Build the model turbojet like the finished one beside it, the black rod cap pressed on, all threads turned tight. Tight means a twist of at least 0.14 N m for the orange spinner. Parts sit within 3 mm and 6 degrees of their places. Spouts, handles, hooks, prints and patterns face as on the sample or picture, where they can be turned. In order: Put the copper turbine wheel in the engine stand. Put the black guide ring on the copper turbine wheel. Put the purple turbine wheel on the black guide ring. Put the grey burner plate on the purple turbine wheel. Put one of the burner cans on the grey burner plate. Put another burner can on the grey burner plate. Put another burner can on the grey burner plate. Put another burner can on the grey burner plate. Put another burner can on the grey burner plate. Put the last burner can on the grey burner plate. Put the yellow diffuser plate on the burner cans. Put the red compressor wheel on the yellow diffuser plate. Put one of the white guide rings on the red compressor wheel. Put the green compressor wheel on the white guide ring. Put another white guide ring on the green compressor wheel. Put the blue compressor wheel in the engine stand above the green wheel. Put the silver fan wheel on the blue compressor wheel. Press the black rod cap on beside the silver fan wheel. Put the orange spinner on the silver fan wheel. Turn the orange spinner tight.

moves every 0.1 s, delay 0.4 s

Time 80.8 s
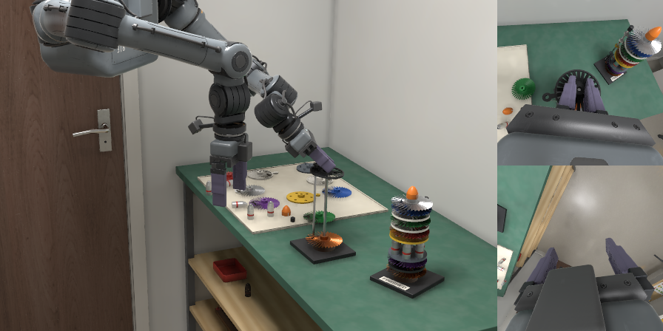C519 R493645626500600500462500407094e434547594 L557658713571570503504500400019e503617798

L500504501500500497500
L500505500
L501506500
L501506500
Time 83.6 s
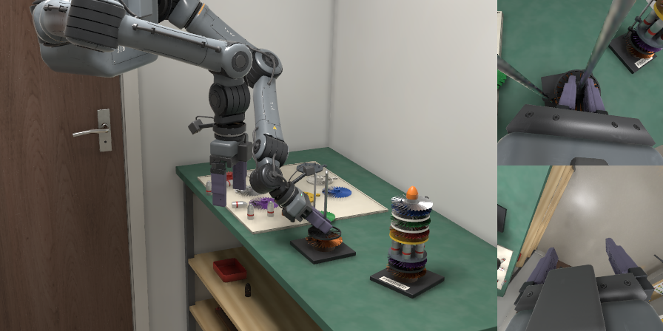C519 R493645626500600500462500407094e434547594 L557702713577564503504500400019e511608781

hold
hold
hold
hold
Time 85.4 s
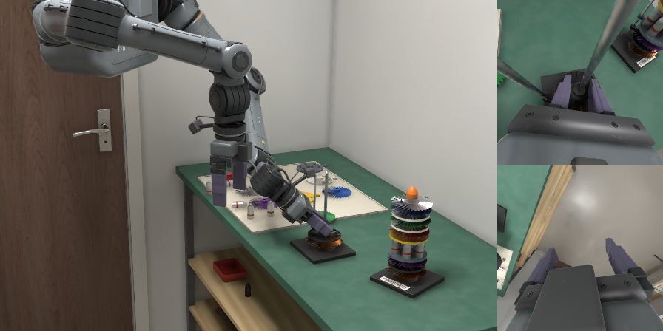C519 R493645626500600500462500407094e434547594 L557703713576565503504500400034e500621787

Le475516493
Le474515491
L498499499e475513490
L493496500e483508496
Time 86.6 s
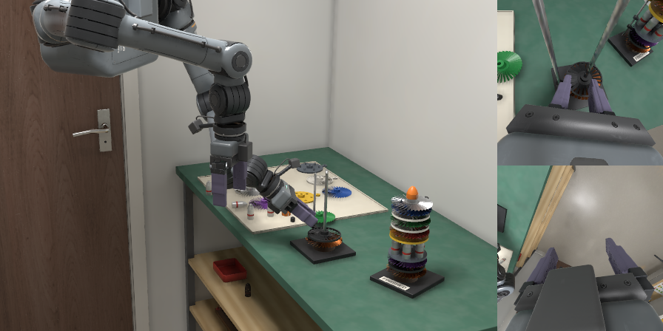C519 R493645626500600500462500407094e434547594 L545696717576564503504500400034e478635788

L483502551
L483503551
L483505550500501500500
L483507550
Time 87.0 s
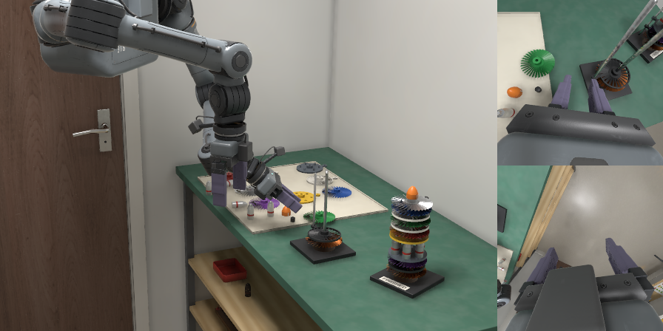C519 R493645626500600500462500407094e434547594 L537695739576565502503500400034e476633808

L483508550
L483510549501501500500
L483512549
L483513547
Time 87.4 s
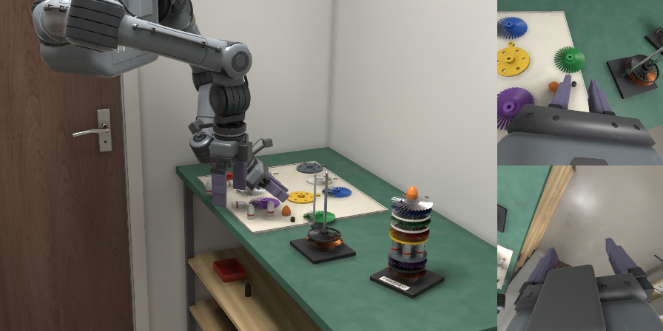C519 R493645626500600500462500407094e434547594 L529697761576564501502499400034e472625828

L485513543
L490514529
L495515515
L498509504
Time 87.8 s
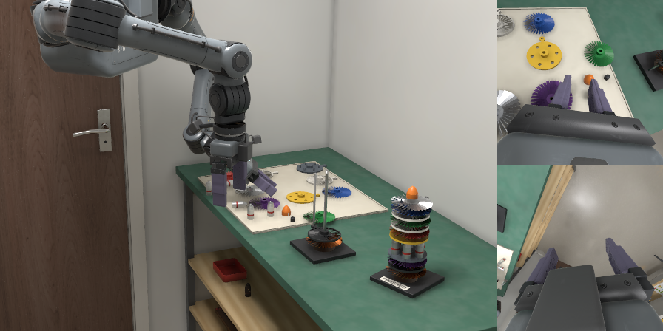C519 R493645626500600500462500407094e434547594 L521702783576565501501500400034e468614843

L499503501500500500500
hold
hold
L500505500
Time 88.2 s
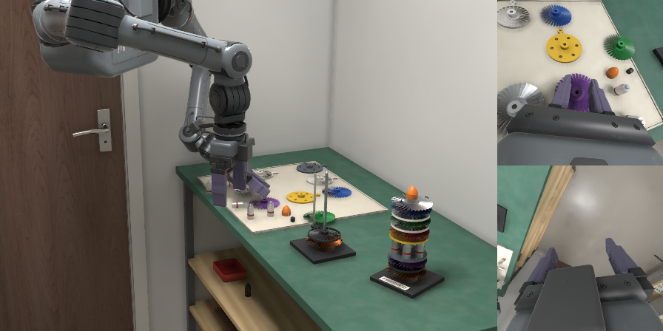C519 R493645626500600500462500407094e434547594 L517707794576564501501500400034e466610847

L501510500
L501513499500501500500
L500512500
L500507501
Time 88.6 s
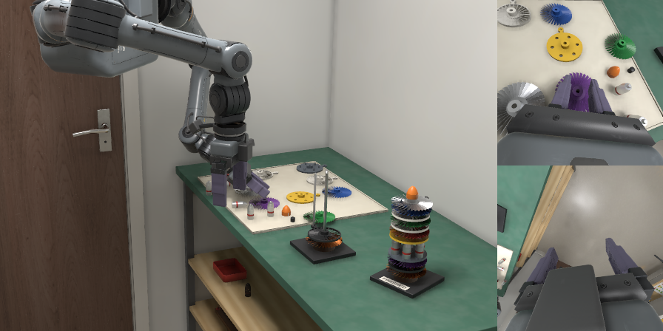C519 R493645626500600500462500407094e434547594 L517708794576564501501500400034e466610847

hold
hold
L500500500500500500466
hold
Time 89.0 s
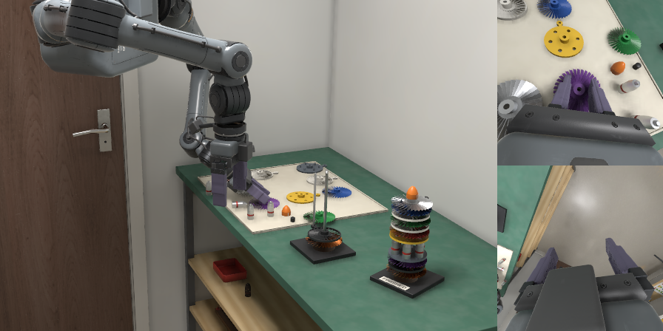C519 R493645626500600500462500407094e434547594 L517713794577564500500500400034e465613845

hold
hold
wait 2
L500498500
L500491500
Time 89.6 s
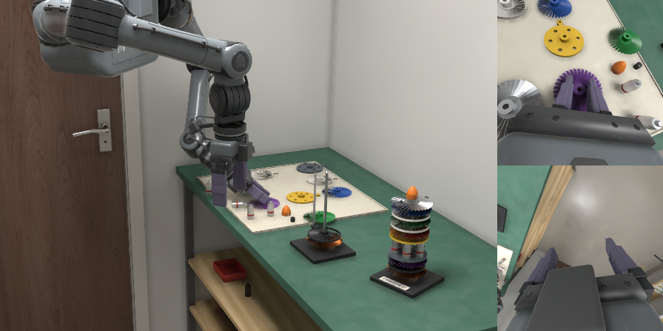C519 R493645626500600500462500407094e434547594 L517713794577564500500500400021e465613845

L500482500
L500467500
L500454500
L501448501
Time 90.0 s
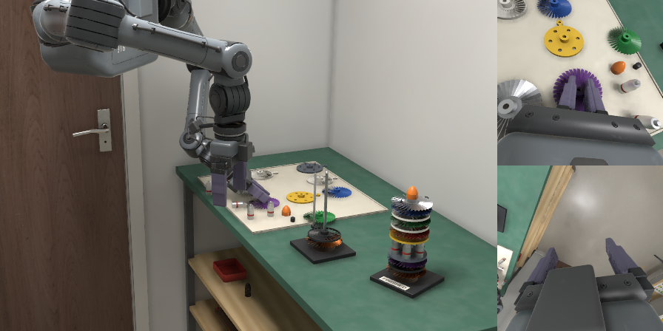C519 R493645626500600500462500407094e434547594 L517712794577564500500500400019e465613845

L501450500
L501461500
L500475500
L500488500
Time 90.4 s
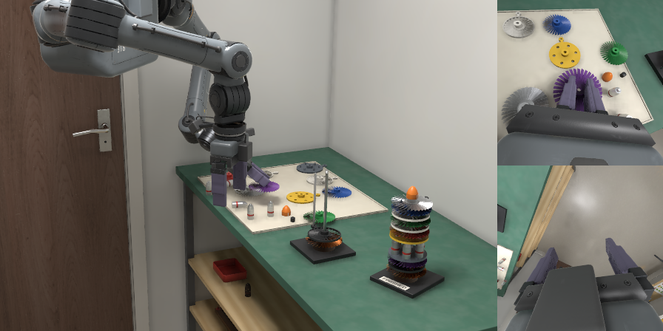C519 R493645626500600500462500407094e434547594 L517696794576565500500500400019e467605851

hold
hold
hold
L504497494500501500500
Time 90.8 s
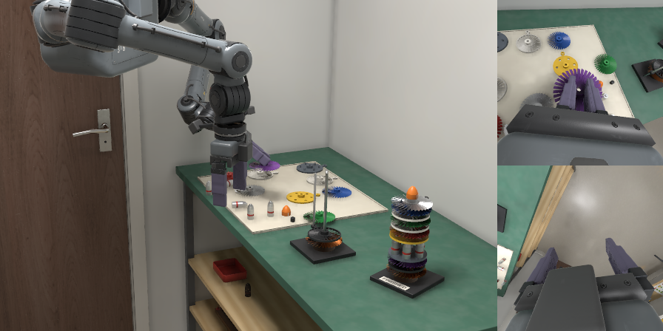C519 R493645626500600500462500407094e434547594 L517682794576565500500500400019e469596856

L510493487500503500500e508498498
L518487476500506500500
L524482468500509500500
L527480463499510500500
L528480462499510500500
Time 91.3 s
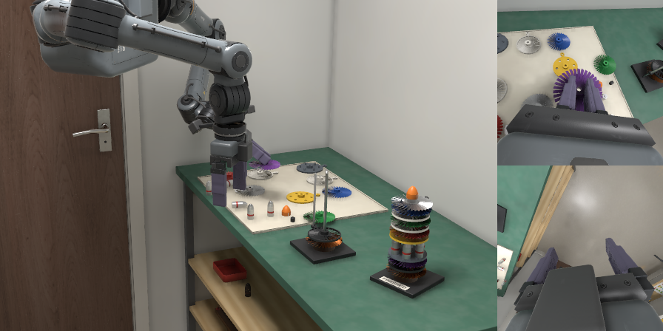C519 R493645626500600500462500407094e434547594 L518681793577564500500500400019e469596856

L528479461500510500500
L527479460500509500500
L526479460500508500500
L525480460500506500500
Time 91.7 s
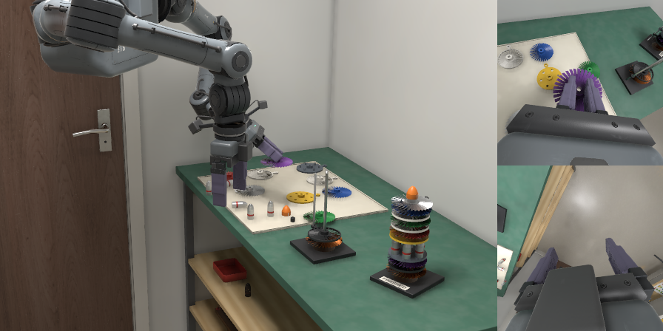C519 R493645626500600500462500407094e434547594 L527674780576564491488500401019e475594855

L523480459500504501500
L521480458
L519480457500498500500
L516482456500495500500
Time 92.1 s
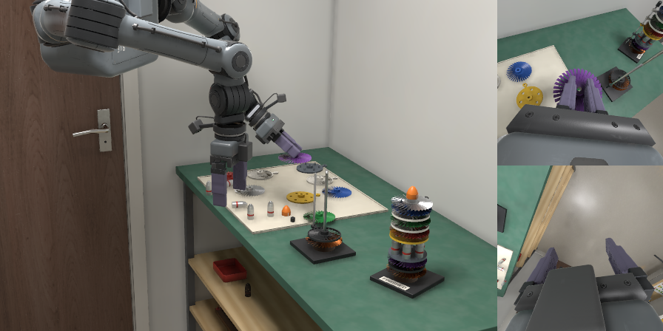C519 R493645626500600500462500407094e434547594 L540665763575564481475501403019e481594852

L513483455499491500500
L510483456500487500500
L508483456500485500500
L507486457500485500500
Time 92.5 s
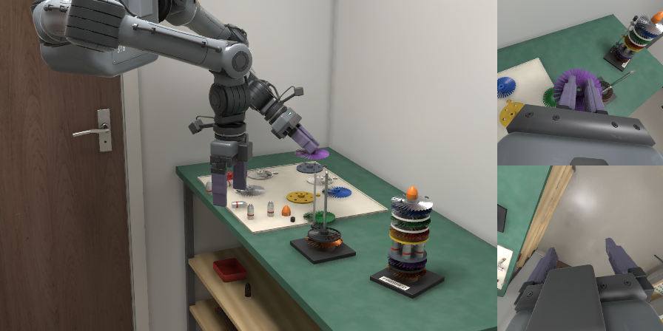C519 R494645626500600500462500407094e434547594 L550656745574564480473500404019e488602842

L504498465500488500500
L502509476500491500500
L502515488500495500500
L501516495
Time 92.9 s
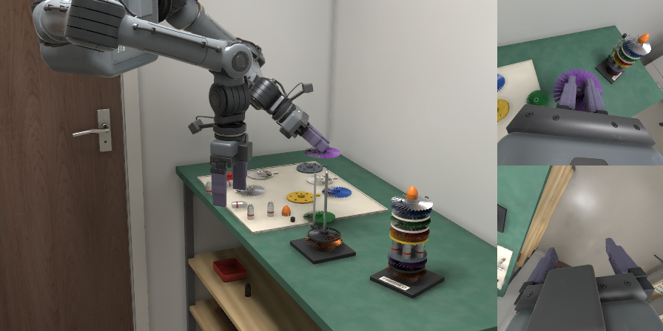C519 R493645626500600500462500407094e434547594 L555648725576564493491500400019e502609818

L500511499
hold
hold
hold
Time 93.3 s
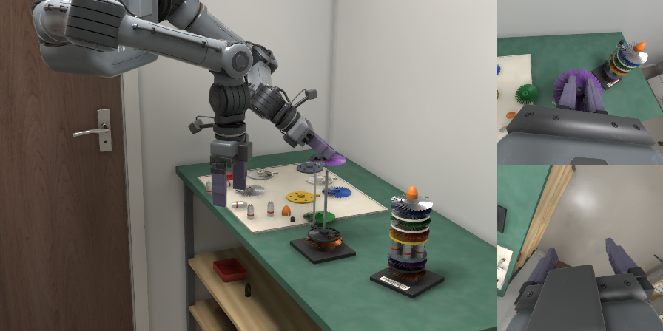C519 R493645626500600500462500407094e434547594 L557650713577564504505500400019e509609801

hold
L500502501
L500505501
L499506500
L499505500
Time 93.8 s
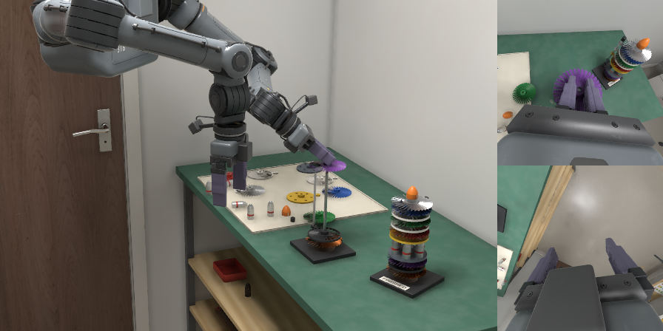C519 R493645626500600500462500407094e434547594 L557653713577564504505500400019e509610800

L500505500500500501500
L501506500500500504500
L501506500500500506500
L501506500500500505500
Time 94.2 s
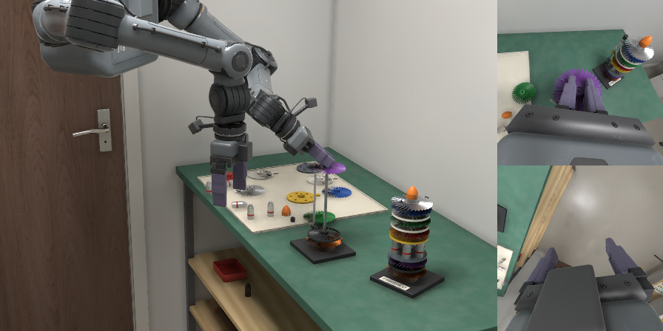C519 R493645626500600500462500407094e434547594 L556655713577564504505500400019e509610800

L501504500
L501503500
L500502500500500498500
L499503500500500496500
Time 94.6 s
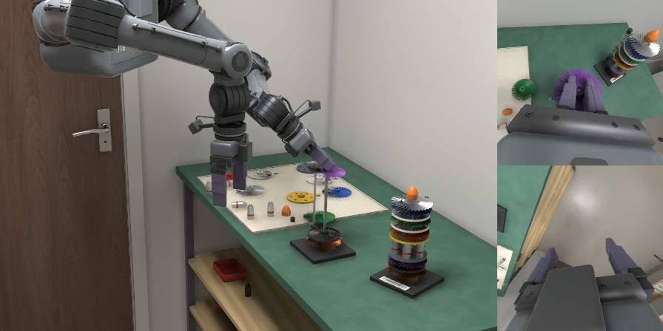C519 R493645626500600500462500407094e434547594 L557658713572569504505500400019e504615800

L499504500500500496500
L500505500500500496500
L500504501
L500501501500500499500
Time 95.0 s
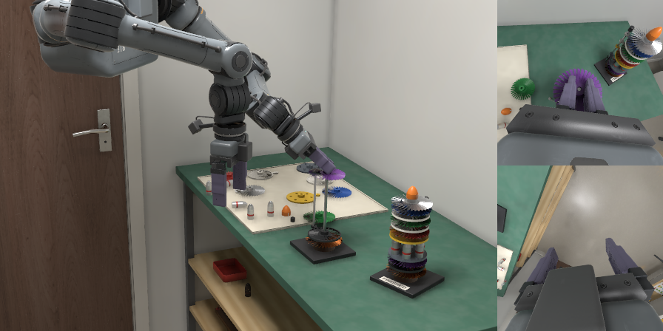C519 R493645626500600500462500407094e434547594 L557659713573568504505500400019e504615800

hold
hold
L500508500
L500517500
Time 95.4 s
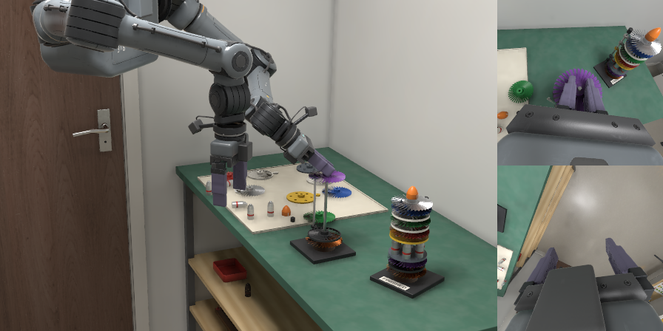C519 R493645626500600500462500407094e434547594 L557661713576564503505500400019e508611800

L500525500
L500530500
L500533500
L500534500
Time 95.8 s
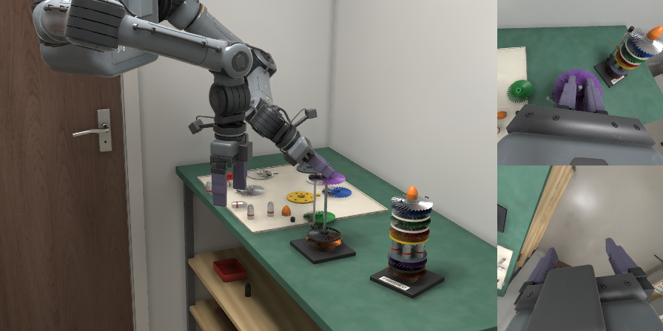C519 R493645626500600500462500407094e434547594 L556663713576564504505500400019e508611799

L500534500
L500534500
L500533500
L500532500
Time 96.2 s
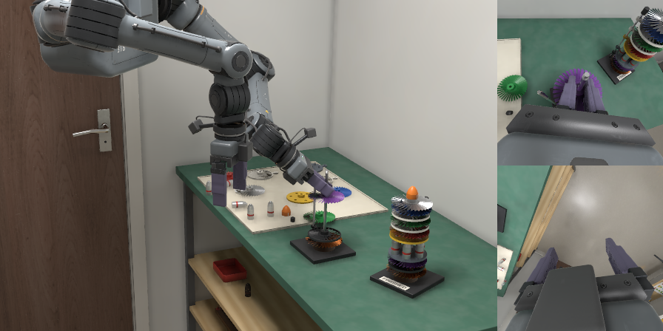C519 R493645626500600500462500407094e434547594 L557677713577564504505500400019e507613797

L500527500
L500519501500500500515e491509493
L500509500e494506496
L500503500
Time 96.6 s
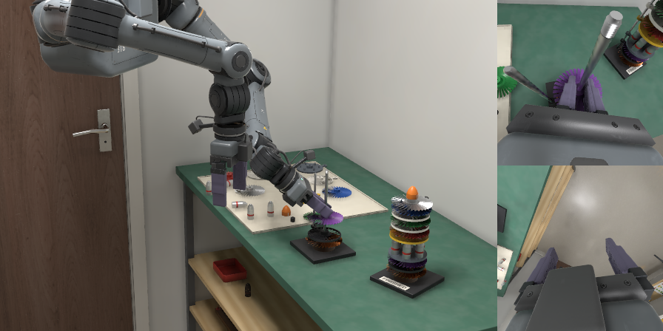C519 R493645626500600500462500407094e434547594 L557692713577564504505500400019e504617792

hold
hold
hold
L493495500
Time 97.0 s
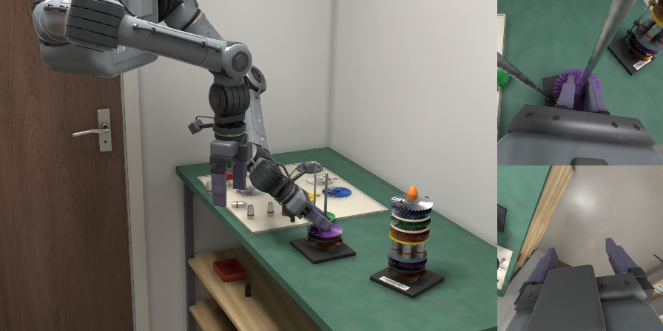C519 R493645626500600500462500407094e434547594 L557699713577564504505500400030e501620788

L486488501
L476481503
L470477509
L473482524
L481491539
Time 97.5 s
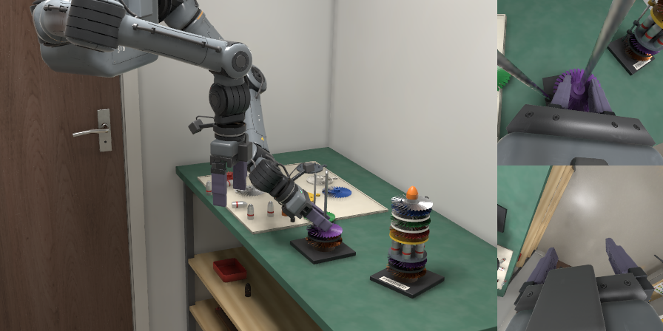C519 R494645626500600500462500407094e434547594 L555698713577564504505500400034e501620789

L488499548
L493504552
L495506553
L494506554
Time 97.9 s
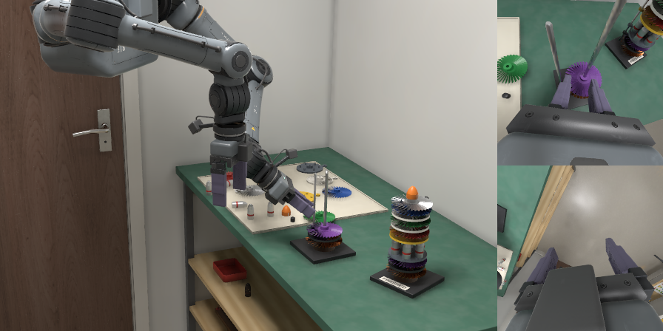C519 R493645626500600500462500407094e434547594 L544690718577564503505500400034e506614795

L494505553e504480524
L495505553e501483523
L494506552e494490527
L495506552500501500500e484496534
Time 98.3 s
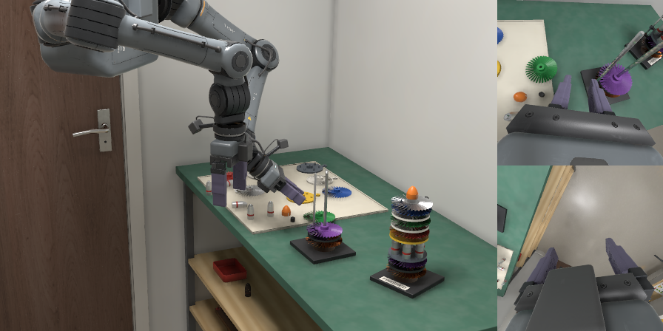C519 R493645626500600500462500407094e434547594 L540690740577564504505500400034e510605808

L496506554e475498542
L499505554e471496543
L501505553e469492542
L503505552e471488538
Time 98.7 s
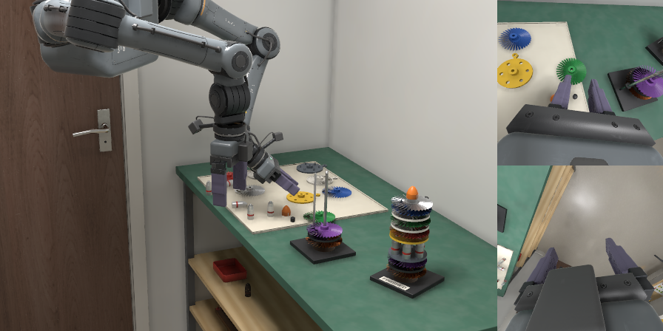C519 R494645626500600500462500407094e434547594 L537693764577564503505499400034e510597820

L505505553e478483530
L507505553
L509505552
L511505552
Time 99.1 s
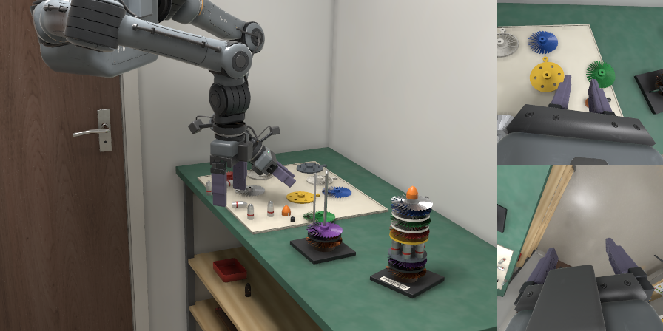C519 R493645626500600500462500407094e434547594 L536695787577564503504500400034e498595838

L513505551
L514505551
L515505550500501500500
L516505550
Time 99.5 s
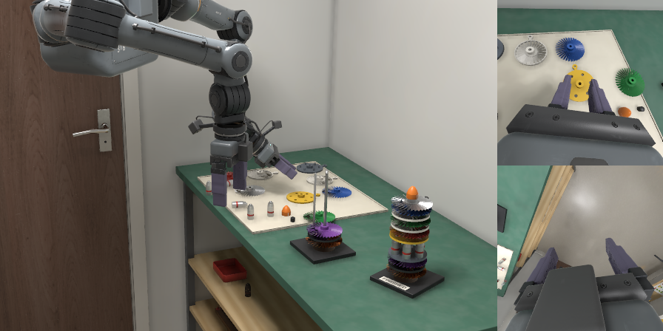C519 R493645626500600500462500407094e434547594 L539697811577564503504500400034e490587849

L516505551
L516505551
L516505550e502505497
L516505549e503509495
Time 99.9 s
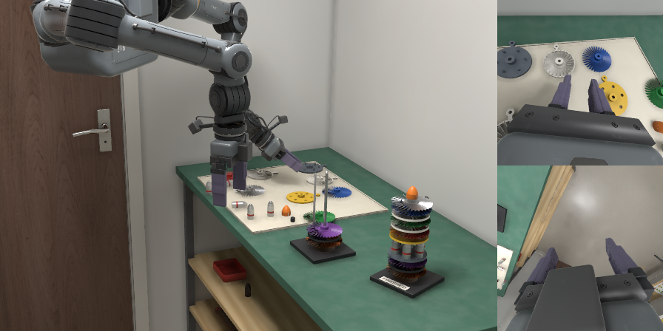C519 R493645626500600500462500407094e434547594 L545700833577564502503499400034e486582854

L516505548e502515493
L513507544501500500500
L509510529
L505512515
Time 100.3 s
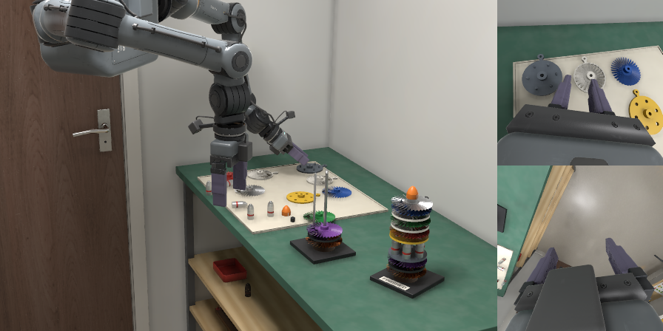C519 R493645626500600500462500407094e434547594 L552702856577564502503499400034e486583854

L501508505
hold
hold
hold
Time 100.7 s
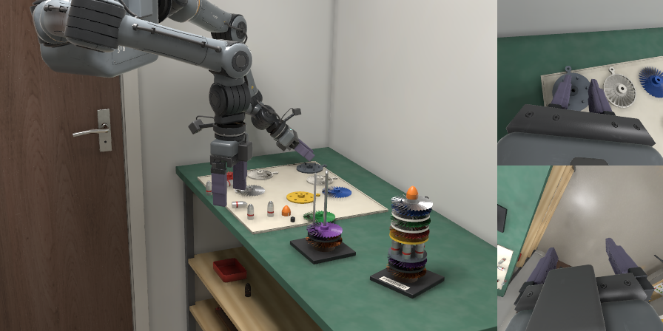C519 R494645626500600500462500407094e434547594 L557705874577564502502500400034e486592850

L501506501500501500500
L501511501500502499500
L501514499501502498500
L501512500501502498500
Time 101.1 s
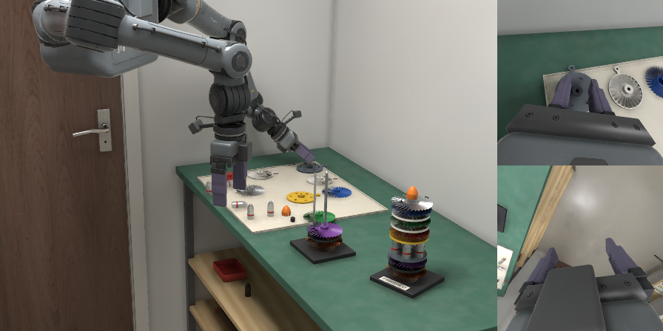C519 R493645626500600500462500407094e434547594 L558707876577564502503500400034e485595849

L500507500
hold
hold
L500500500500500500466
